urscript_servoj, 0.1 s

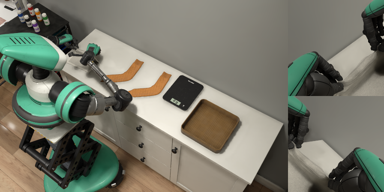R joints 56 16 -71 107 8 -64 61, 488 146 884, 27 28 -92, 85 39 36, 0, tips 16 36 125, 21 51 126, 4 50 126, -12 47 122, -28 49 109. L joints -14 52 14 128 51 -44 13, 473 278 880, 31 -22 -93, -92 19 -35, 0, tips 16 -39 125, 21 -55 127, 4 -53 127, -12 -47 122, -27 -49 110. Torso joints 229. Base. Camera -383 -978 2328, 45 37 -82, 59 -81 -5
servoj([0.9824, 0.2783, -1.2471, 1.8683, 0.1415, -1.1251, 1.0625]) # right
rq_move(255) # right
set_thumb([0.016, 0.036, 0.125]) # right
set_index([0.021, 0.051, 0.126]) # right
set_middle([0.004, 0.050, 0.126]) # right
set_ring([-0.012, 0.047, 0.122]) # right
set_little([-0.028, 0.049, 0.109]) # right
servoj([-0.2455, 0.9043, 0.2393, 2.2378, 0.8973, -0.7624, 0.2288]) # left
rq_move(255) # left
set_thumb([0.016, -0.039, 0.125]) # left
set_index([0.021, -0.055, 0.127]) # left
set_middle([0.004, -0.053, 0.127]) # left
set_ring([-0.012, -0.047, 0.122]) # left
set_little([-0.027, -0.049, 0.110]) # left
set_torso([0.229])
set_base([0.000, 0.000, 0.0000])

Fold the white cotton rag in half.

servoj([0.8553, 0.3411, -1.3080, 1.9970, -0.1303, -1.0918, 1.1721]) # right
set_thumb([0.016, 0.050, 0.120]) # right
set_index([0.020, 0.042, 0.123]) # right
set_middle([0.004, 0.046, 0.124]) # right
servoj([-0.5161, 0.7707, 0.3620, 2.3401, 0.8756, -0.5547, 0.0976]) # left
set_thumb([0.016, -0.054, 0.120]) # left
set_index([0.020, -0.043, 0.123]) # left
set_middle([0.004, -0.049, 0.124]) # left
set_base([0.000, 0.000, 0.0001])
